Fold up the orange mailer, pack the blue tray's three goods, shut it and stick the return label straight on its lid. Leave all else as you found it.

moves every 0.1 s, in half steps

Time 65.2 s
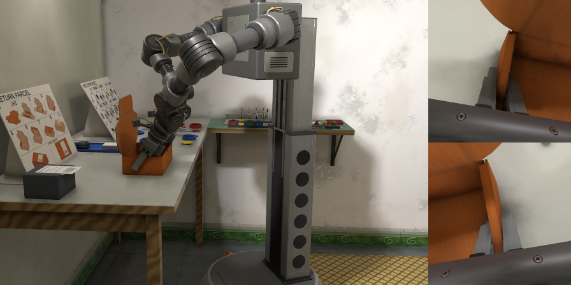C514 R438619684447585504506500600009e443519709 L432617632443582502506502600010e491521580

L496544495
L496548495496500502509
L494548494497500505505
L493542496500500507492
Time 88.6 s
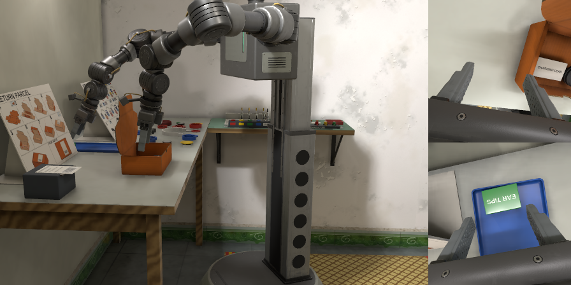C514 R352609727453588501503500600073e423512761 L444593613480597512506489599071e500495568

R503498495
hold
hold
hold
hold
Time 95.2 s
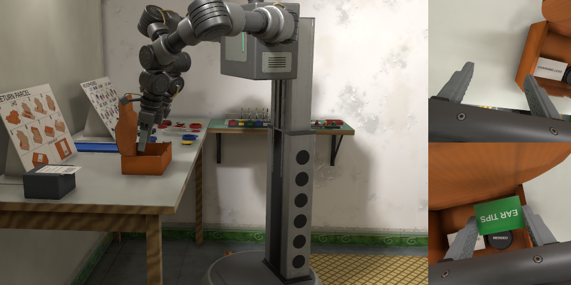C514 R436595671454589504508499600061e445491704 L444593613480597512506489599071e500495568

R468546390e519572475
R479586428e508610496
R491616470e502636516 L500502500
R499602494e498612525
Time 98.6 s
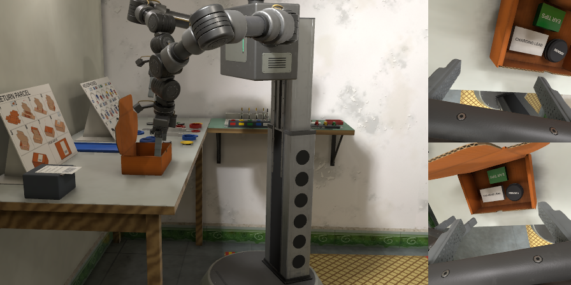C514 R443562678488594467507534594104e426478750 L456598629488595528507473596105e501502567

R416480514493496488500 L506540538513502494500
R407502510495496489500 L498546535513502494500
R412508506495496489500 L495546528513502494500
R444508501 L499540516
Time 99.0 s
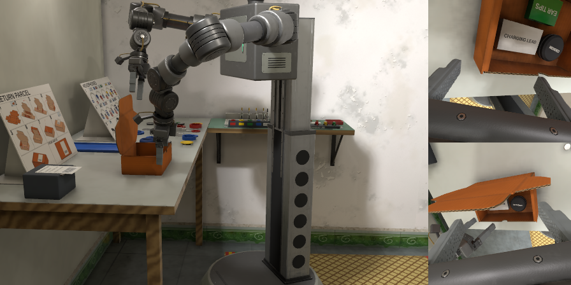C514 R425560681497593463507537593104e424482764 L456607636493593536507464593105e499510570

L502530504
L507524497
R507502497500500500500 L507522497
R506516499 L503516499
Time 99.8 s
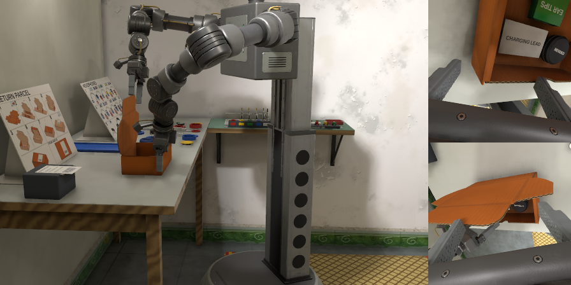C514 R428563681497592460507540591104e423485765 L456612637493592539507461592104e499514571

R548540496
R531550497
R523560498
R516568498 L499514497
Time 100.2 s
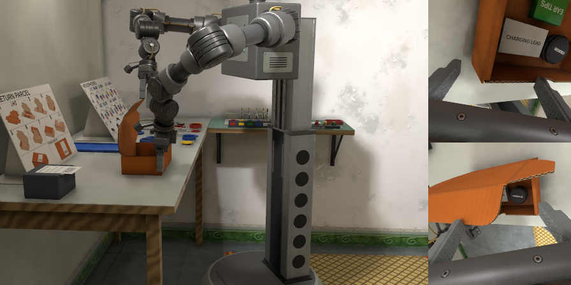C514 R437569680497591459507541591104e423489763 L456612637492592539507461592104e499514571

R511558498
R507546500 L501512498
R503540499
R497538501
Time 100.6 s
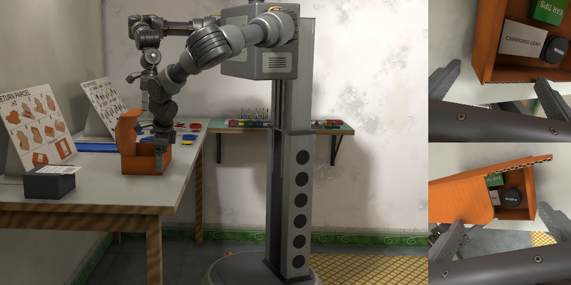C514 R438578680498592461507539592104e422495760 L456612637493592540507461592105e499514571

R490538501
R486538500
R480536501
R477532502
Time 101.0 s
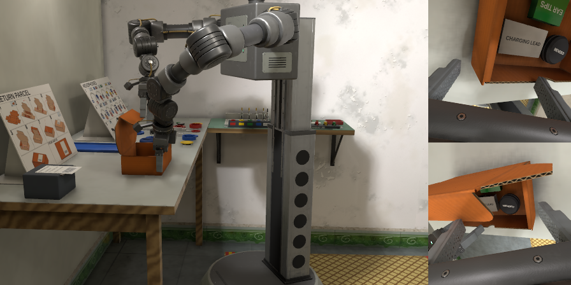C514 R436585680498592462507538592104e422500760 L456612637493592540507461592105e499514571

R480524501
R503496499e498488511
R527468496 L502508497e478494519
R532444495 L504486498
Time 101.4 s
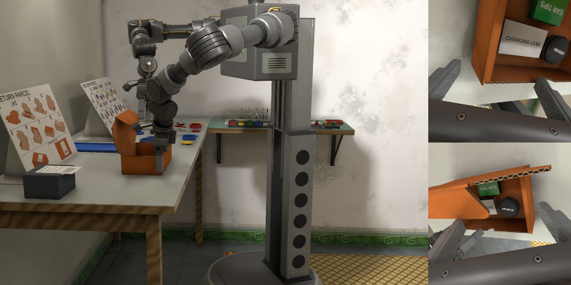C514 R436584680498593462507538592104e422499760 L456612637493592540507461592105e499514571

R521432494 L503458495
R504424498 L499416480498506499500
R491426499500498500500 L496388463502512494500
R472450498497490501500 L482374462504516493500
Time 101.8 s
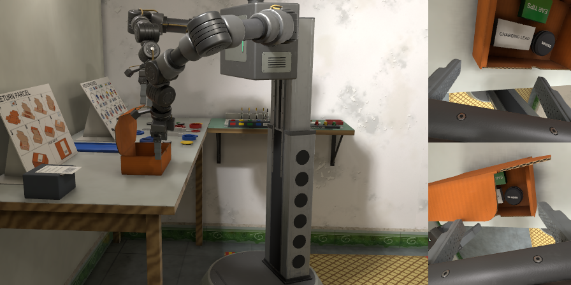C514 R437569680498593462507538592104e423488760 L455597634496592539510462592105e500503568

R456480497493482500500 L466376472506518492500e479408517
R445498499488478499500 L440384489506518492500
R444506501488476499500 L417396505506518492500
R453522502488476499500 L400418520504518493500
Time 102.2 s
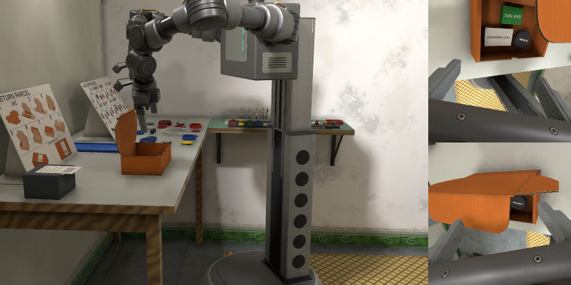C514 R427567680504590457494543590104e423489768 L444573631505590542519457588105e496487573

R467534499488478499500 L393446527504518493500
R484528499493486500500 L393494534506516494500
L401532540506514494500
L435536529502510497500e425532630
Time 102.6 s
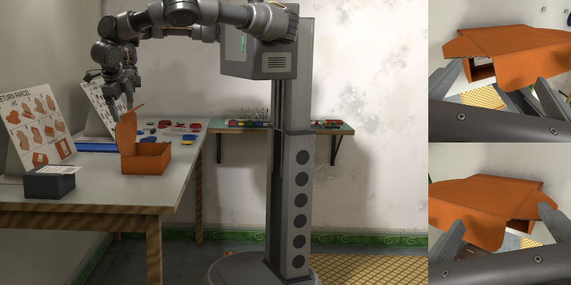C514 R422571680509588453485548586104e423494771 L425568636514588545526453585105e477486598

L475518512
hold
hold
R504500498 L507504497502500501500
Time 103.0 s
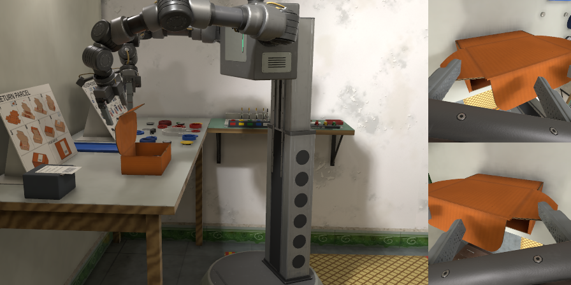C514 R422571680509588453485548586104e423494771 L419571639516588544528453584105e474487604

hold
hold
hold
hold
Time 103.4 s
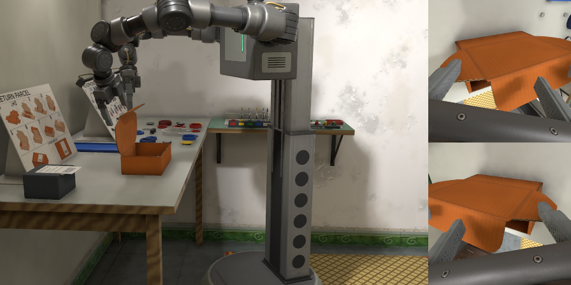C514 R421572680509588453485548586104e423494771 L418572640516588545528452583105e474487604

R508500496 L509498497
L511498498
R505500496 L508500498
hold
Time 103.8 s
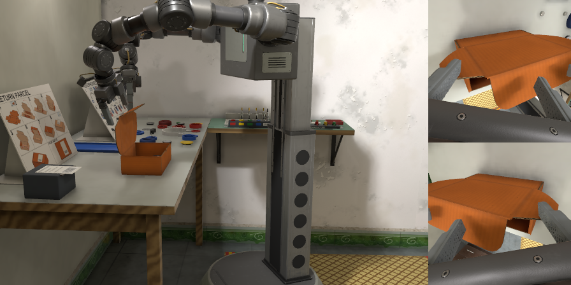C514 R422571680509588453485548586104e423494771 L419571639516588545528452583105e474487604

hold
hold
R498514503515504503500 L499516494485494504500
R494528506527506503500 L493528488474490509500
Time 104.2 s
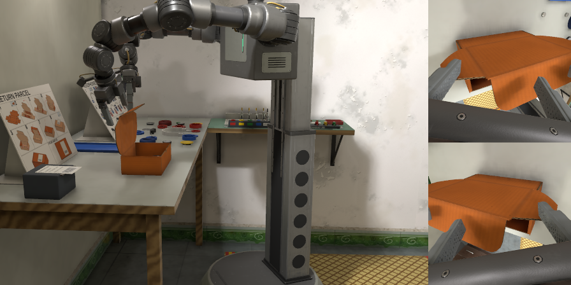C514 R421572680508589456485545588104e422493769 L419572639515590542528455585105e474487604

R496532502521508504500 L497532491481490507500
R500530500508508503500 L502530494493490503500
R496526502497514501500 L497526501503486499500
R491520503496522499500e498522528 L493520503506478499500
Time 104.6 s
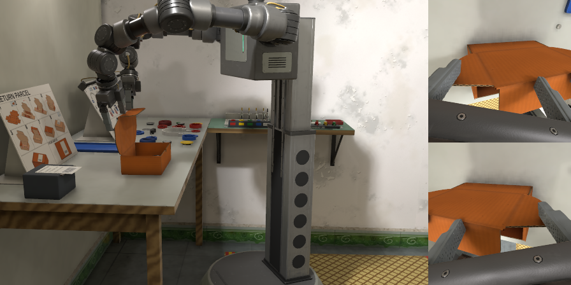C514 R420577681504592462491538592104e422495764 L417577638509593536522463590104e474489603

R502514501498538499500 L504516501503464499500
R519510501504550501496 L522512500497450501496
R527508496507556500500e500498478 L532510502493444500500
R527508492507558500492 L532508507496442499492
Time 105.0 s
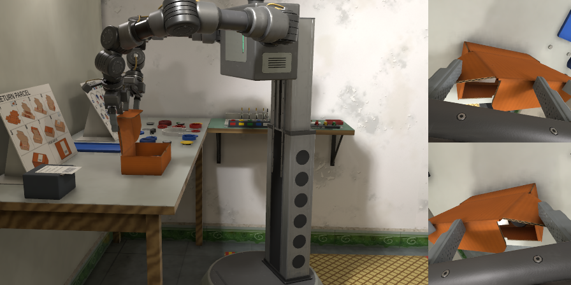C514 R422578681492592461518539590103e422495764 L419578638497592538494462592101e480492591

R522512488493554503500 L528514509509446501500
R518520488481548507495 L521520512523452506496
R513522484472540513500 L516524516531460511500
R508524484472532517495 L511524517534468513496
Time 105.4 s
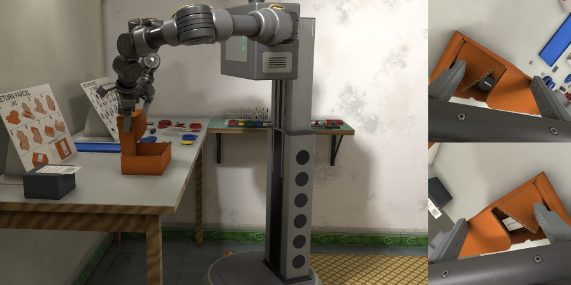C514 R425578678476587457542549576093e422500762 L423578640482588545469452582093e491501576

R505520482471524519500 L509522516534476513500
R507520483473514518500 L508520513533486515500
R516516487476492515500 L516516508527508513497
R527514492482472512494e519570602 L527512503522528510493
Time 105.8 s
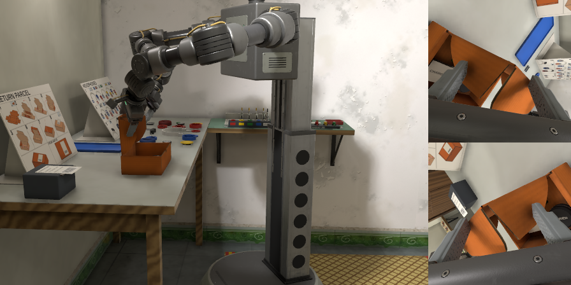C514 R428580675458569441541572556089e424514768 L425580642466570563468429562087e503513568

R531510494491462506500 L533512501514540504500
R533512498497458501500 L538512497506542502500
R534514496497456501500 L538514497503544499500
R529514496496464499500 L531514497503538499500
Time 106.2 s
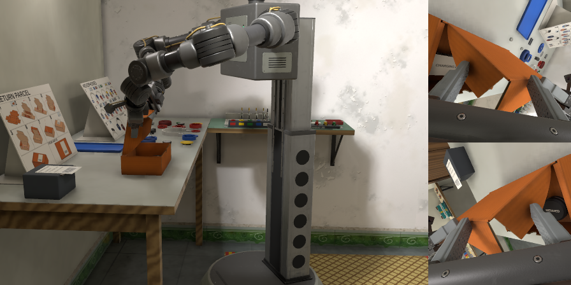C514 R434581675474564427521577560083e426521782 L432581642484564575487423563083e502513568

R517512497497480501500
L507508500
hold
R502500497500500500500 L502502497500500500500
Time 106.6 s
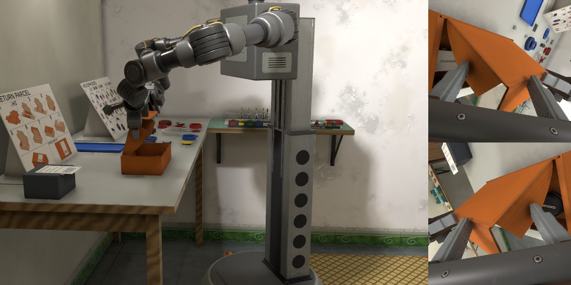C514 R436582675481562424515578561083e427522784 L433582642491564577493423563083e500513570

hold
L501502498
R502502497
hold
hold
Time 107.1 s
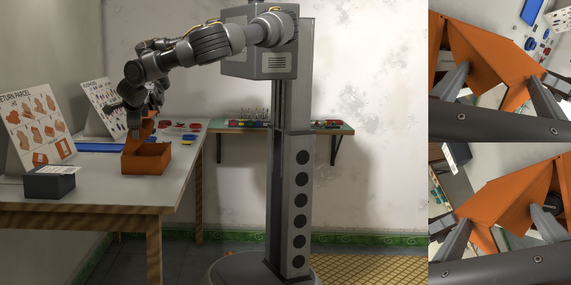C514 R436582675481562424516578560083e427522784 L433582642490564577492423563083e500512569

R513510494500482500500 L515512503502520501500
R529522493499458502496 L531524504504544501496
R536528493504450501500 L538530504500552500500
R536528493513456499500 L537530503489544502500
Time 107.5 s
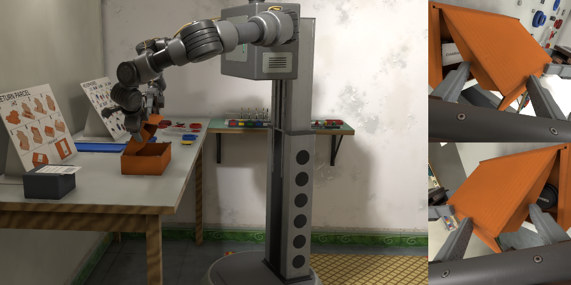C514 R441585674500563423499577563080e428522786 L439585642510563577509422562080e494510575

R534530496519464501500 L534532499481536504500
R532530495522468503500 L534532496478532504500
R527524496518478502500 L527524496483524503500
hold
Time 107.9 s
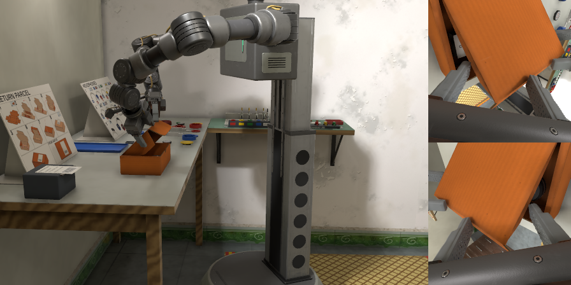C514 R446590674513572432486569571080e425518777 L444590641522572566523430568080e487505581

hold
hold
hold
L504502501
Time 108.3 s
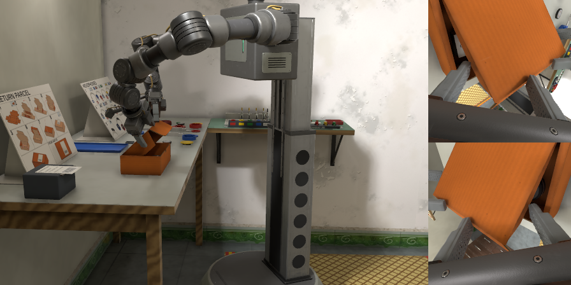C514 R446590674513573432486569571080e425518777 L444590641523572566523431568080e487505582

R502500497504498501500 L503496495494492501517
R503498499515498503500e491468484 L498480482480462501500
R502496501521500504500 L493460471464438500500
R504498501516500506500 L499442483448434492500
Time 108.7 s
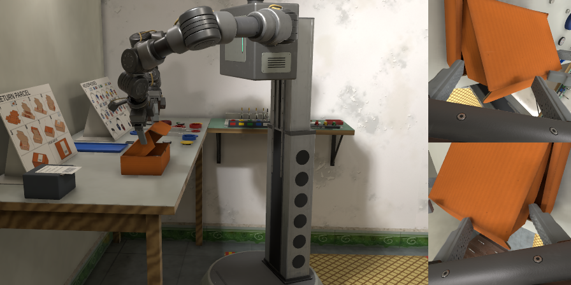C514 R446589674513578438485563576080e424513772 L443586639509580559506441580097e494502574

L502440504440442482500
R502502504502500501500 L503460521449450475500e440434568
L499482526465454474500e440458575
L503496521475456473500
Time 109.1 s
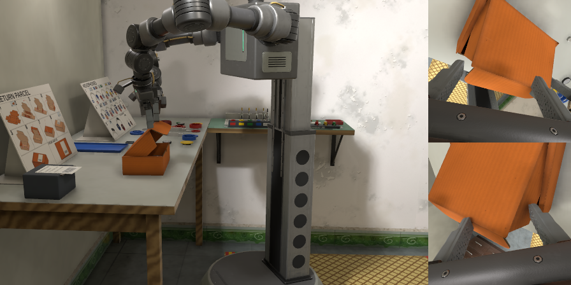C514 R446589675512579440484561578080e423511771 L443577642506596529463475590097e488490581

L507498514477456473500
L511502512482456473500
L508506517485454476500
L506508521485454476500
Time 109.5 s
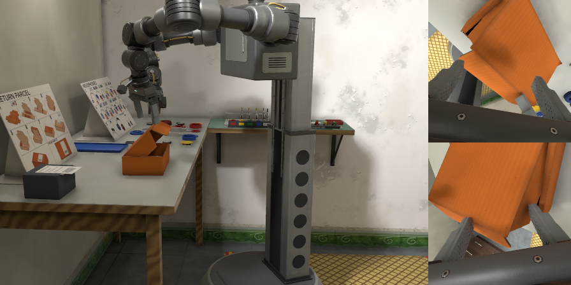C514 R446589674511579440484561578079e423511771 L444577645516597520434495575097e481489591

L507514522485448473500e462508564
L507530519483434467500e462514568
L509546516483420464500e465522566
L514560507483414472500e479544532
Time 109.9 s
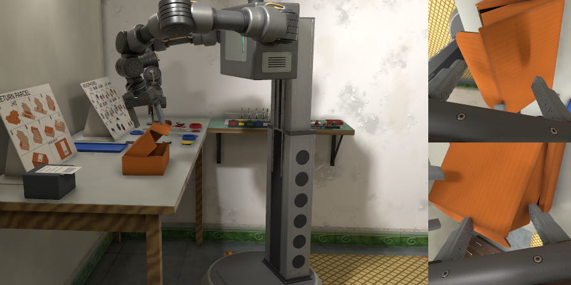C514 R446589675511579440484561578079e423511770 L445584649528594520408520534097e475492600

L520562499486424486494e499554497
L518552495494454506500
R501498510504508501512 L513536494500484522493
R495484547514534500500 L512530496500498529500
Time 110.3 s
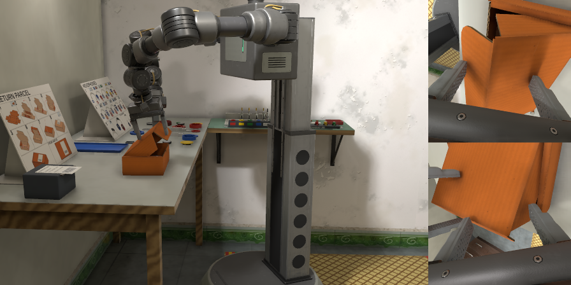C514 R446589676509581442488559580079e423511771 L447593649517596523401516507089e478500594

R481468579519550501497 L513528499501500527500
R450456582517536499500e503436567 L510518499501502517500
R419462559513514499500e506442567
R391484519509502497500e503464536
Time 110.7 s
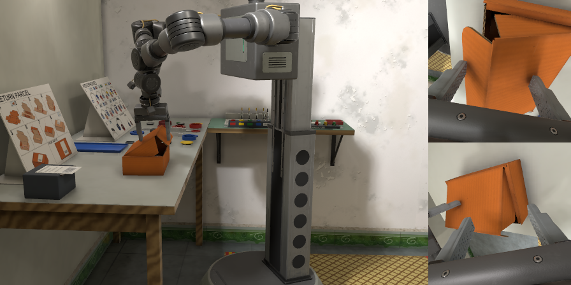C514 R434581691498586450505550586076e423500780 L449596649507597523400505507089e482503588

R387514478508498496500e497494486
R403540440508498498500
R435564421508498498500
R469586414508500498500
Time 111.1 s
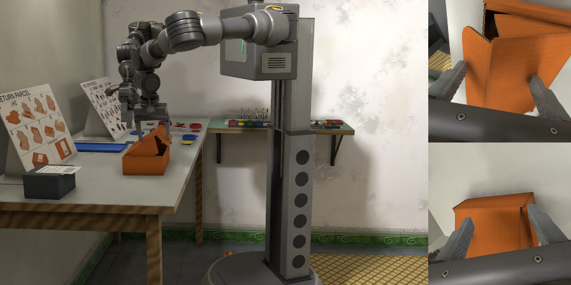C514 R416590679501589454506545589076e422502768 L449596649507597523400505507089e482503588

R491602427508500498500
R502620453508500498500
R509616479506498499500e516570455
R523572494503500499500e510542485
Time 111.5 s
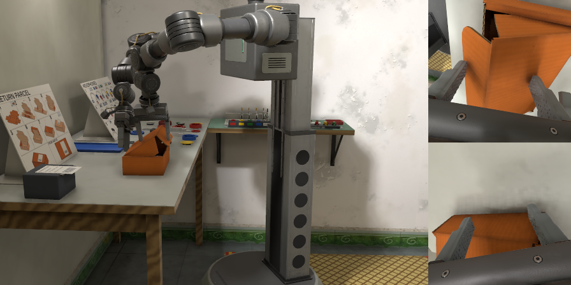C514 R416612671503591459506541591076e425516752 L449596649507597523400506508089e482503588

R531528497e503518502 L504504498500500500500
R526504498e501510510
hold
hold
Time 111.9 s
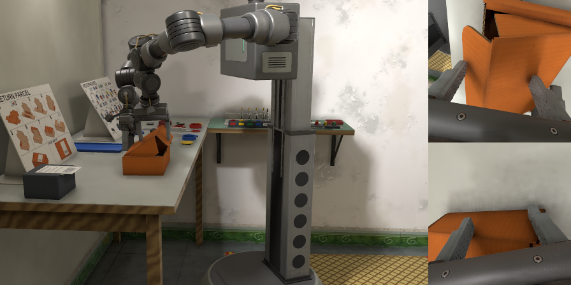C514 R420613671503591459506541591076e425518751 L449596649507597523400505507089e482503588

hold
hold
R505502489500492500500 L503510495501494517487
R508502481500488500500 L504516493500488532477
R508500484500490500500 L504516493503490536500
